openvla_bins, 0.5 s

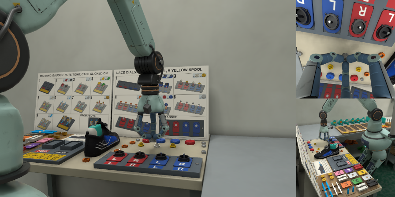R 15 135 776, 5 99 10, -79 -2 61, 7, tips 0 -13 132, 10 6 132, -9 5 132. Base. Camera 265, -4 -99 -10

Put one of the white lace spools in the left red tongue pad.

58 128 97 129 128 128 0 128 128 128 128 128 128 128 128 128 128 128 128
